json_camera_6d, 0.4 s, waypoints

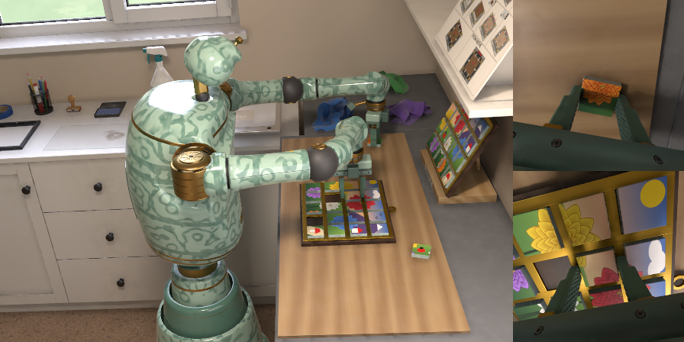R 289 67 1967, 8 87 49, 100 -5 -7, 49. L 416 -110 2283, 8 87 49, 34 -48 81, 46. Base. Camera 1099, -8 -86 -50
{"right": {"position": [0.289, 0.067, 1.967], "rotation": [0.039, -0.491, 0.870, 0.996, -0.053, -0.074], "gripper": 0.049}, "left": {"position": [0.416, -0.110, 2.283], "rotation": [-0.938, -0.100, 0.333, 0.338, -0.484, 0.807], "gripper": 0.046}, "base": [0.000, 0.000, 0.000]}

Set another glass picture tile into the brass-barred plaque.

{"right": {"position": [0.289, 0.042, 1.947], "rotation": [0.048, -0.491, 0.870, 0.996, -0.047, -0.081], "gripper": 0.064}, "left": {"position": [0.406, -0.132, 2.253], "rotation": [-0.925, -0.118, 0.361, 0.371, -0.479, 0.795], "gripper": 0.044}, "base": [0.000, 0.000, 0.000]}
